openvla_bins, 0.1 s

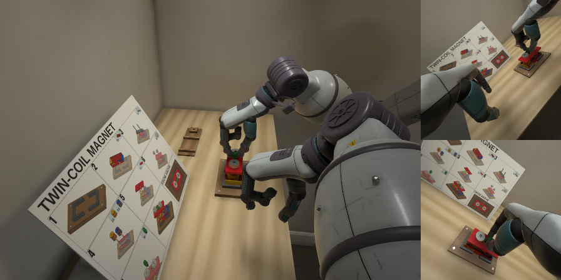R 73 33 817, -1 84 54, -99 -7 9, 1, tips 21 43 153, 24 73 155, 9 56 78. L 113 136 564, -1 84 54, 90 24 -36, 29, tips 22 -24 154, 22 -92 155, 9 -54 92. Base. Camera 570, 0 -84 -54

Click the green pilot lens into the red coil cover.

128 129 129 128 128 128 0 128 128 128 128 128 128 128 128 128 128 128 128 128 128 128 63 128 128 128 128 128 128 128 128 128 128 128 128
